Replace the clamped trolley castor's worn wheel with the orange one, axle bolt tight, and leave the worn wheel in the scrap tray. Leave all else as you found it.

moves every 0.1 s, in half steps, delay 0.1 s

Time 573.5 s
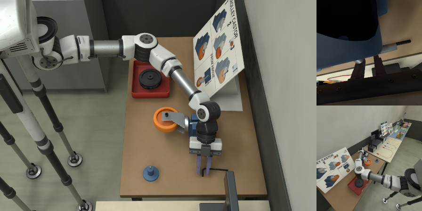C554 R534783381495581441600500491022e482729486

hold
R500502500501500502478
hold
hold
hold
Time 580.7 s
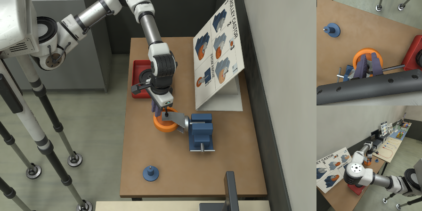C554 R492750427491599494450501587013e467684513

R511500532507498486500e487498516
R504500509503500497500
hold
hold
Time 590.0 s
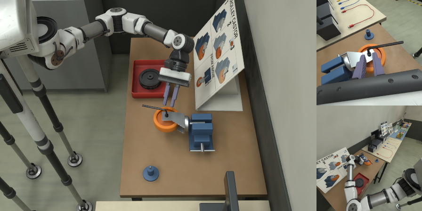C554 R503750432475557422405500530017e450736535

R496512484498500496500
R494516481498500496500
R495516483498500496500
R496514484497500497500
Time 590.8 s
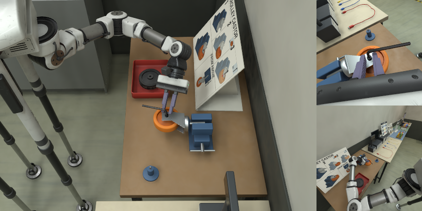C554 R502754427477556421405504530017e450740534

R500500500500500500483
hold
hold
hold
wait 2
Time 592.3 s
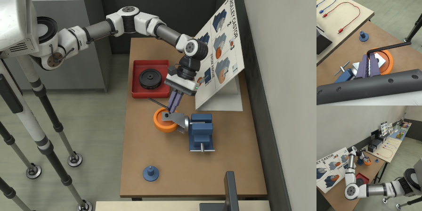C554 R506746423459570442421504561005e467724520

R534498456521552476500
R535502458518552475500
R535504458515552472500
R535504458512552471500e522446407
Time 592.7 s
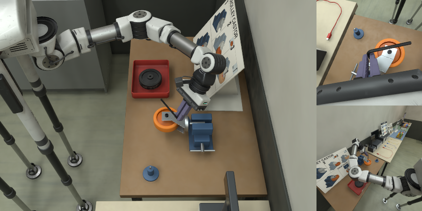C554 R513745414454583469449504586005e480712498

R534504456509552470500e516448412
R534504456508552471500
R532508457505554470500
R532508457502554469500
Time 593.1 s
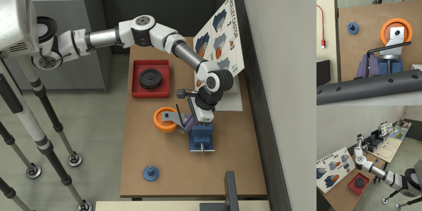C554 R519745405464593491485503599005e483703479

R532512457498552468500
R530514457494552470500
R529520460492552471500
R527524461489552472500
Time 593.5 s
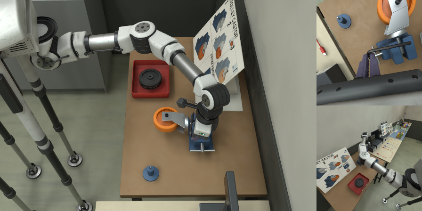C554 R525747397481598501519503598005e484700469

R524528462487552473500
R522530465485552474500
R518534469481554475500
R515538474478552479500
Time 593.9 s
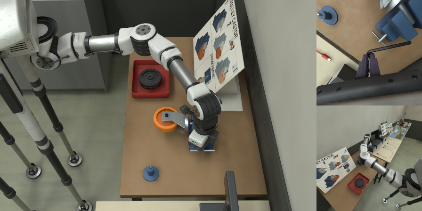C554 R531752388503600496558501581005e484702468

R512542476476552479500
R511544478475552482500
R506544483474552485500
R505546487473552487500
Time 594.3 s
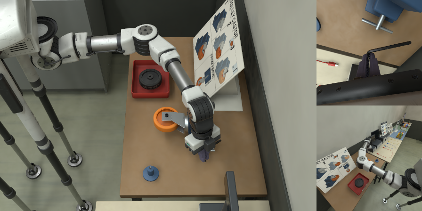C554 R534761383513597478585501553005e484710476

R503546490471552488500
R501548493470552491500
R498548496470554495500
R497548497471550499500
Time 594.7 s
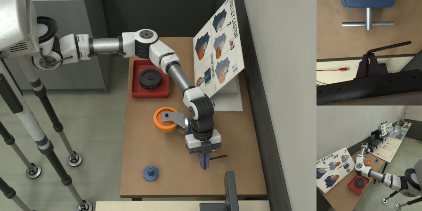C554 R535771381508589455598500518005e483724484

R497548499480534499500
R500546500491518499500
R500534500497508499500
R500520500
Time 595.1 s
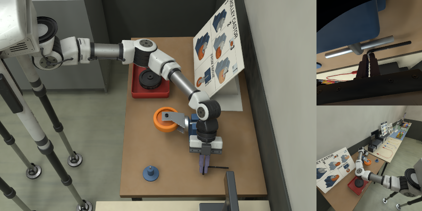C554 R535781381495582443600500492005e480736485

R500508500
hold
hold
R500502500500500500517
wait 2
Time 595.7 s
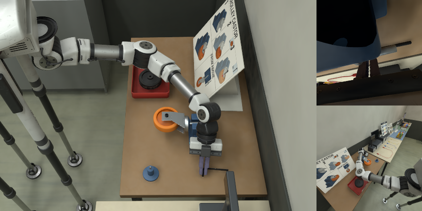C554 R534783381495581442600500491005e480737485

hold
hold
hold
R500490500
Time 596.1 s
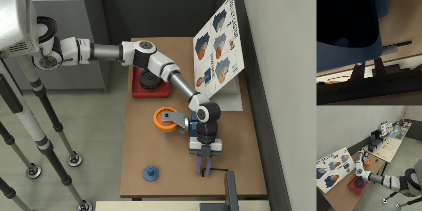C554 R534783381495581442600500491022e480737485

R503466501
R501444502
R500436504
R499438509
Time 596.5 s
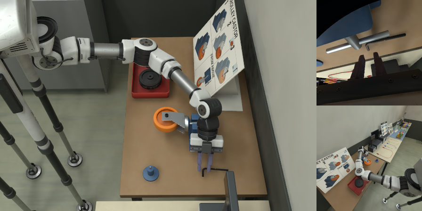C554 R535777381495581442600500491022e481734485

R503440514
R502440516
R502440516
R502454514
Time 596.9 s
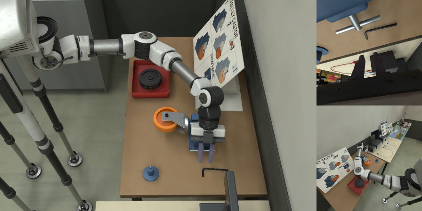C554 R535763384495581442600500491022e481728488

R500476506
hold
hold
hold
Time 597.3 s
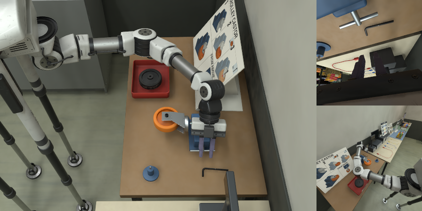C554 R535758385495581442600500491022e482725489

hold
hold
hold
hold
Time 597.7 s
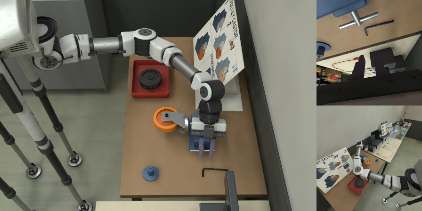C554 R535758385495581442600500491022e482725489

hold
hold
hold
hold
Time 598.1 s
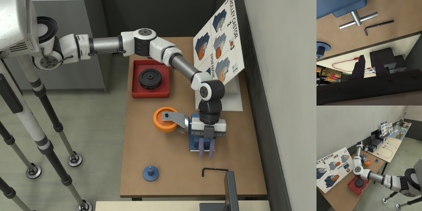C554 R535758385495581442600500491022e482725489

done
